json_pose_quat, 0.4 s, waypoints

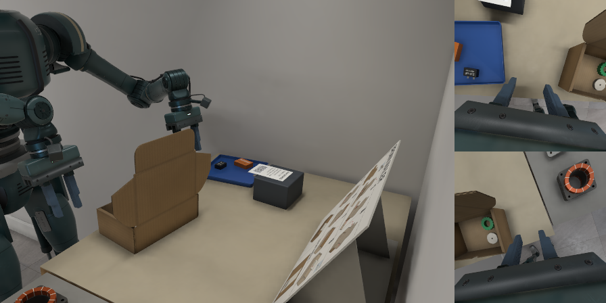R 376 -217 986, 26 -1 -96, -37 -92 -9, 34. L 493 198 980, 25 -10 -96, -34 -94 1, 56. Base. Camera 896 -819 1408, -25 89 -37, 96 28 3
{"right": {"position": [0.376, -0.217, 0.986], "rotation": [0.019, -0.972, 0.193, -0.132], "gripper": 0.034}, "left": {"position": [0.493, 0.198, 0.980], "rotation": [0.026, 0.976, -0.170, 0.132], "gripper": 0.056}, "base": [0.000, 0.000, 0.000]}

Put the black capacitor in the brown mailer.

{"left": {"position": [0.531, 0.356, 0.972], "rotation": [0.026, 0.977, -0.164, 0.132]}}
